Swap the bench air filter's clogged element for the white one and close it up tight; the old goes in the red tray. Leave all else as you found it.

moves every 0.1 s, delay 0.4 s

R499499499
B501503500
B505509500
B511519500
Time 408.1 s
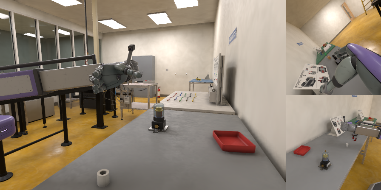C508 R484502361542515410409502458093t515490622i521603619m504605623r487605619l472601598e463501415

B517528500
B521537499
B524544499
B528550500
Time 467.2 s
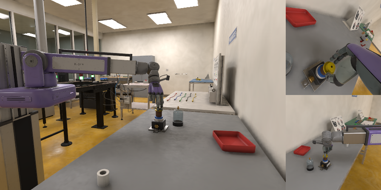C508 R522547469501600501489501401037t515522622i524574623m506573623r492532578l482532571e499495492

Rt500504500i500494500m500495500
Rt501504498i500497499m500497499
R499499499500498501500t503521492i499489497m499490496r500499497l501500498
R499499499500489501500t505536482i497481494m499483492r500499496l502499496
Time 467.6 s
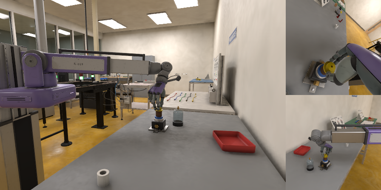C508 R522547469500600500441500420026t515527622i524568623m506568623r492532578l482532571e511495489

R499499499500476500500t506542476i497477491m499479489r500499496
R499498499500461499500m499480490r500499496l502500496
R499498499500449499500t506541476i496476491m499479489r500499496l502500496
R499498499500442500500i494479493m498479490r500499496
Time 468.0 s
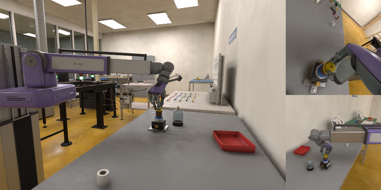C508 R522547469500600500441500420021t515529621i524565623m506565622r492531577l482532570e510495490

R499498499500441500500t506538479i494481494m499480491r500499496l501499496
R499498499500441499500t506533484i495484495m497484493r500499496l500499496
R499499499501441499500t504526489i497487496m498488495r500499496
R499499499501441499500t503518494i498491498m499492497r500499496l500500497
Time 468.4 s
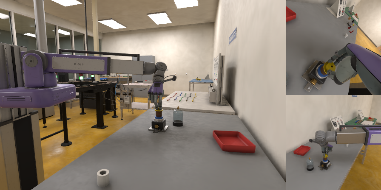C508 R522547469499600500493500400018t514530621i526562622m508565622r492530573l483531564e493495492

R499499499501440499500t501513496i498493498m500494498r500499496
R499499499501441499500t501510497i498494499m501496499r500500496l501501498
R499499499501443499500t500510497
R499499499502443499500t501516495i498490498m500492497
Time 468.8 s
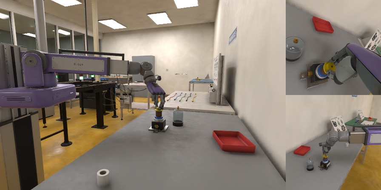C508 R522547469498600500568501426019t516530621i524564623m506564622r492529569l483530560e475495482

R500499499502442499500t502526489i498484495m500487494r499501498l500500501
R500499499502440500500t502529487i497482495m499485494l500500501
R500499499502440500500
R500499500502440500500t502530486i497482495m499485494r500500498l501500500
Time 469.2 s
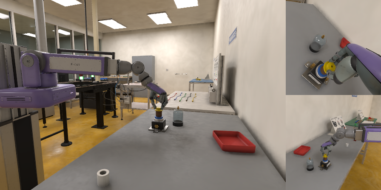C508 R522547469499600499600501497021t516530622i524565623m506565623r493529565l483531557e470494465

R500499500502440500500
R500499500502440501500t501528487i498484495m501487494
R500499500501440502500t501525489i497486496m501489495
R500499500501440502500t500522491i497487496m501490496
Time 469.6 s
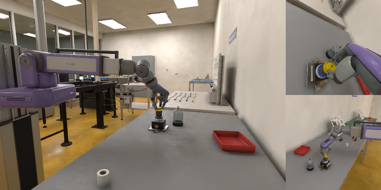C508 R522547468500600499571501570019t516530622i523565623m505564622r492529565l483531557e482495450

R499498500501442502500t500521492i498488497m500491496
R499498500501454502500t500520492
R499498500500468501500
R499498500500483501500
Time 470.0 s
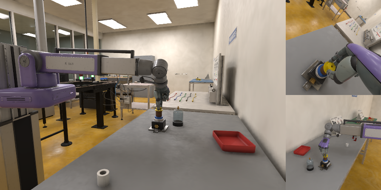C508 R522547468501600499497501600019t516530622i524564623m506564622r492529564l483531557e504495446

R499498500500493501500t500524490i497486496m500489495
Rt501526489i497485496m500488495
hold
Rt501527489m500487495
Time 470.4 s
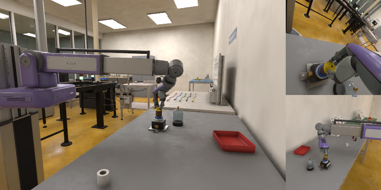C508 R522547468501600500443500582019t515530621i524564623m505564622r492529564l483531557e516495451

Rt500515495i499491498m500493498r500500499
Rt500501500i500499500m500499500r500500499
R499499500t500499500i500501500m500501500r499500500
R499499500500501500500r499500500
R499499500500503500500t500500499i499501499m500501499r500500499
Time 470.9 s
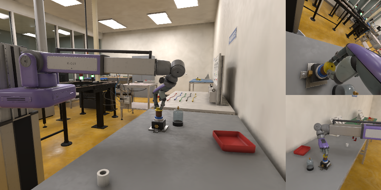C508 R522547468500600500441500581019t515530622i524564623m505564622r492529564l483531557e516495451

R499499499500508500500i500501500m500501500r500500499
R499499499500519500500t500497500i500505500m500505500
R499499499500536500500t499493500i500508500m500507500r499501506l500500506
R498499499500549500500m501506500r499501507l500500505
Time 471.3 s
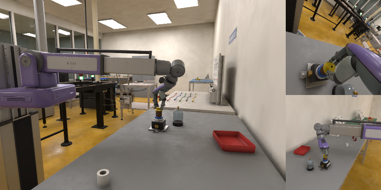C508 R522547468500600500442500582023t515527622i524566623m505566623r492529565l483531557e516495451

R498499499500555500500t500496500i500503500r499501505l499501509
R498499500500556499500t500499500r500501503l500501505
R499499500500557499500t500501500r500501503
R498499500500555499500r500501503l500501502
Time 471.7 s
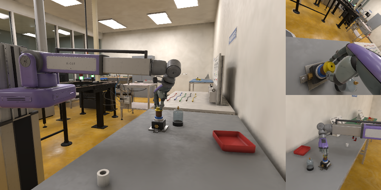C508 R522547468499600500482500598035t515522622i524573623m506572623r492529569l483530561e506495446

R498499499500556499500r500501503l500501502
R498499499500555499500r500501503l500501502
R499499499500555499500l500501502
R499499500499555499500r500500502l500500504
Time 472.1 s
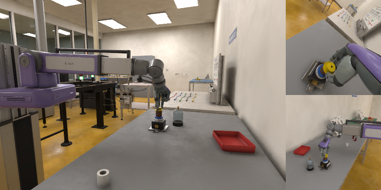C508 R522547468499600500555501584036t515522622i524573623m506573623r492531574l482531565e486495448

R499499500499556499500
R499498500498556499500l500500503
R500498500498555499500
R500499500498556499500
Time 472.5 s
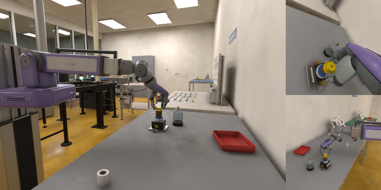C508 R522547468498600501597502524036t515522622i524573623m506573623r492531577l482532568e472494460

R500499500498556499500
R500499499498556499500
R500499499499556500500
R500499499499556501500
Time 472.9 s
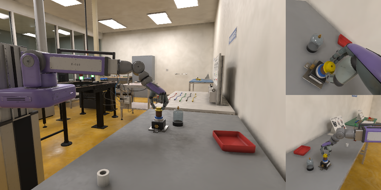C508 R522547469499600502587502450036t515522622i524573623m506573623r492531578l482532570e471494477

R500499499499556501500
R500499499499556501500
R499499499499555501500
R499499499500550502500t500502500i500496500m500498500
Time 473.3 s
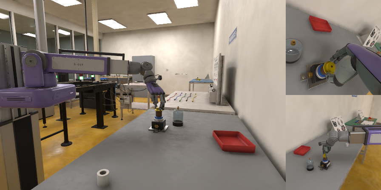C508 R522547468501600501528501404036t515522622i524573623m506573623r492531578l482532570e485495489

R499499499500538502500t500506500i500494500m500494500
R500499499500524502500t500509500i500494500m500491500
R499498499500511501500t500504500i500494500m500496500
Rt500503500i500495500m500496500
